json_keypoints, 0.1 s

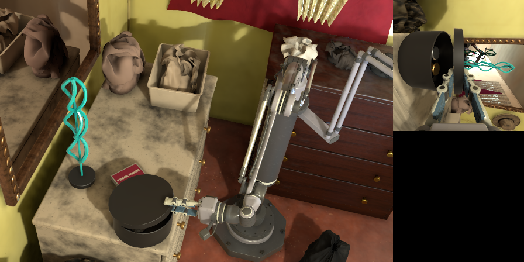R 638 168 140, 63 -75 -18, 11 -14 98, 19. Camera 1225 914 1466, -46 -52 -72, -81 58 9
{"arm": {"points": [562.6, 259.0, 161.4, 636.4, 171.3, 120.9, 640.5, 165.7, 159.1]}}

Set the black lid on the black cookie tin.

{"arm": {"points": [558.7, 254.5, 150.8, 635.4, 167.3, 119.0, 637.7, 164.2, 139.9]}}
